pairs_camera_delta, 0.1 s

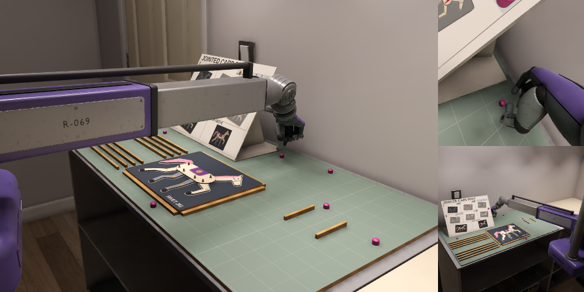R 194 8 1239, 0 95 33, 43 -30 86, 6, tips 17 30 104, 18 66 105, 6 37 87, -9 31 79, -18 32 71. Base. Camera 452, 0 -94 -33

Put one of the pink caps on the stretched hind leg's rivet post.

position x=+0 y=+4 z=+2 rotation rx=+0.1 ry=+0.1 rz=+0.0 thumb thumb_x=+0 thumb_y=+0 thumb_z=+0 index index_x=-1 index_y=+0 index_z=+1 middle middle_x=+0 middle_y=+0 middle_z=+0 ring ring_x=+0 ring_y=-1 ring_z=-1 little little_x=+0 little_y=+0 little_z=+1
